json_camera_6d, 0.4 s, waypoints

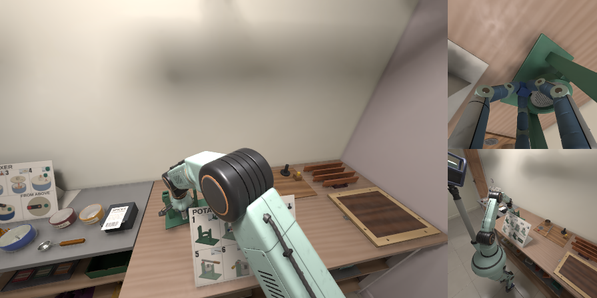R -187 298 708, -4 77 64, -33 -61 71, 15, tips 0 -14 145, 14 8 146, -14 9 146. Base. Camera 731, 0 -85 -53
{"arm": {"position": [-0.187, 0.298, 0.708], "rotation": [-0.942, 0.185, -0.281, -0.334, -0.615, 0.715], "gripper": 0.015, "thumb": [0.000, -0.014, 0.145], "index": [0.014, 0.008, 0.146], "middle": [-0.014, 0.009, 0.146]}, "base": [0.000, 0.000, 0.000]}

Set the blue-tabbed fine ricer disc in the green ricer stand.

{"arm": {"position": [-0.187, 0.303, 0.710], "rotation": [-0.942, 0.184, -0.282, -0.331, -0.656, 0.679], "gripper": 0.000, "thumb": [0.000, 0.002, 0.137], "index": [-0.009, -0.002, 0.131], "middle": [0.010, -0.003, 0.130]}, "base": [0.000, 0.000, 0.000]}
